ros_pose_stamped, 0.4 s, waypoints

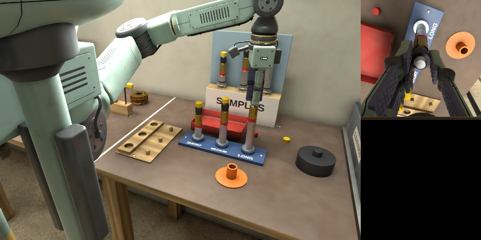R 630 -276 958, 0 0 -100, -95 -32 0, 21. Base. Camera -61 -374 1236, 80 38 -47, 43 -90 -1
pose: {position: {x: 0.6298, y: -0.2761, z: 0.9578}, orientation: {x: -0.812, y: 0.583, z: 0.000, w: 0.001}}
gripper: {position: 0.0213}
base: {forward: 0.0000, left: 0.0000, turn_left: 0.000}

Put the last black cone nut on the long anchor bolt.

pose: {position: {x: 0.6303, y: -0.2750, z: 0.9577}, orientation: {x: -0.907, y: 0.421, z: 0.000, w: 0.001}}
gripper: {position: 0.0325}
base: {forward: -0.0002, left: -0.0001, turn_left: 0.000}
